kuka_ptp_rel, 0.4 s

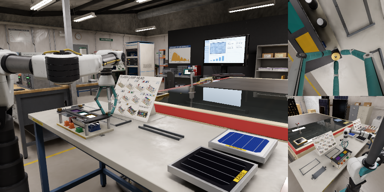R joints 84 43 -79 95 -95 97 -98, 527 -146 99, 0 -1 -100, 87 -50 0, 33, tips 0 -23 199, 20 12 199, -19 12 199. Torso joints 378. Base. Camera 355 -1173 374, 34 92 -18, 94 -35 -2

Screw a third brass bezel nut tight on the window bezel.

PTP_REL {A1 0.49, A2 0.20, A3 -0.64, A4 0.27, A5 0.20, A6 -0.49, A7 -46.67}
GRIP(32.3)
